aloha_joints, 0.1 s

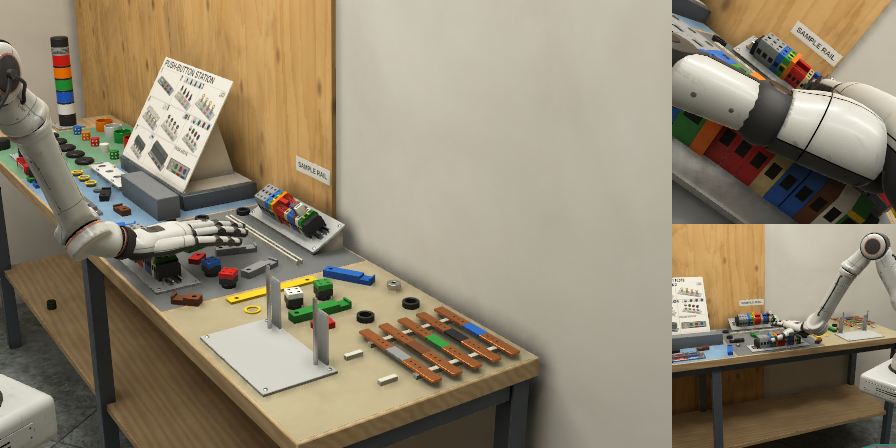R joints -17 25 127 -148 49 146, 688 77 756, 44 -12 -89, 86 -24 46, 136, tips 173 1 45, 38 204 138, 6 218 144, -25 205 139, -56 173 123. Torso joints 380. Base. Camera -608 -1182 1532, 77 53 -34, 56 -83 0
[-0.291, 0.440, 2.220, -2.586, 0.862, 2.551, 1.00, 0.173, 0.001, 0.045, 0.038, 0.204, 0.138, 0.006, 0.218, 0.144, -0.025, 0.205, 0.139, -0.056, 0.173, 0.123, 0.380, 0.000, 0.000, 0.000]

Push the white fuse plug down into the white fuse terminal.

[-0.290, 0.457, 2.226, -2.634, 0.890, 2.572, 1.00, 0.173, 0.001, 0.045, 0.038, 0.203, 0.138, 0.006, 0.217, 0.145, -0.025, 0.205, 0.138, -0.055, 0.173, 0.124, 0.379, 0.000, 0.000, 0.000]
